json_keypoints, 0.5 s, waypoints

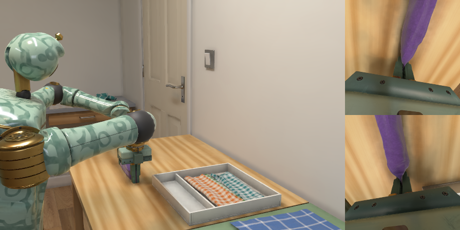R 503 147 13, 0 5 -100, 100 -3 0, 3. L 517 352 13, -1 -5 -100, -100 3 1, 4. Base. Camera 101 -1042 521, 41 89 -21, 91 -42 -1
{"right": {"points": [502.6, 140.8, 132.4, 491.0, 147.7, 12.6, 514.1, 147.1, 12.5]}, "left": {"points": [517.9, 357.5, 132.4, 504.9, 352.0, 12.6, 528.4, 351.2, 12.4]}, "base": [0.0, 0.0, 0.000]}

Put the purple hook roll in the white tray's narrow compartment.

{"right": {"points": [503.7, 141.4, 144.2, 491.6, 148.0, 24.4, 515.1, 147.3, 24.3]}, "left": {"points": [517.7, 357.1, 144.2, 504.5, 351.6, 24.5, 528.2, 350.8, 24.2]}}
